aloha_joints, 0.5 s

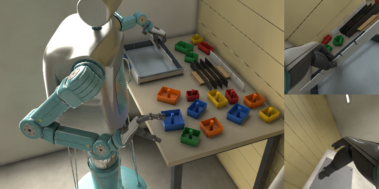R joints -47 -2 12 139 -6 35 17, 307 -269 292, 99 0 -10, 10 0 99, 96, tips 15 -12 123, 21 106 124, 4 106 125. L joints -36 36 55 102 63 -59 -11, 253 624 101, 6 -3 -100, -92 -38 -4, 0, tips 15 -40 125, 21 -53 126, 4 -53 126. Torso joints 358. Base. Camera 356 -1092 1107, -10 77 -62, 99 10 -3
[-0.621, 0.632, 0.965, 1.785, 1.091, -1.028, -0.189, 0.00, 0.015, -0.040, 0.125, 0.021, -0.053, 0.126, 0.004, -0.053, 0.126, -0.824, -0.038, 0.212, 2.428, -0.112, 0.612, 0.298, 1.00, 0.015, -0.012, 0.123, 0.021, 0.106, 0.124, 0.004, 0.106, 0.125, 0.358, 0.000, 0.000, 0.000]

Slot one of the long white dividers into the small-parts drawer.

[-0.616, 0.622, 0.956, 1.772, 1.103, -1.010, -0.217, 0.00, 0.016, -0.050, 0.121, 0.021, -0.048, 0.123, 0.004, -0.049, 0.124, -0.824, -0.038, 0.212, 2.428, -0.111, 0.612, 0.299, 1.00, 0.015, -0.012, 0.123, 0.021, 0.106, 0.124, 0.004, 0.106, 0.125, 0.358, 0.000, 0.000, 0.000]
